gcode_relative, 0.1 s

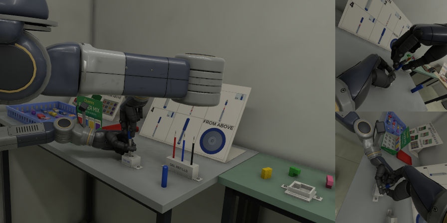R 523 8 973, 6 -8 -100, 30 95 -5, 14, tips 15 33 124, 24 61 125, 5 61 125, -10 41 60, -21 40 55. L 527 -3 917, 11 -96 -26, -99 -11 0, 0, tips 17 -42 122, 18 -49 123, 6 -45 63, -10 -43 56, -22 -42 51. Base. Camera -84 -656 1248, 75 63 -22, 66 -75 8

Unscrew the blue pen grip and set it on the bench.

T1 G91 G1 X-0.6 Y0.4 Z-0.5 A0.4 B-1.0 C-8.1 S14.3
T1 M100 (thumb) -0.1 -1.3 -0.1
T1 M100 (little) 0.1 -1.2 0.5
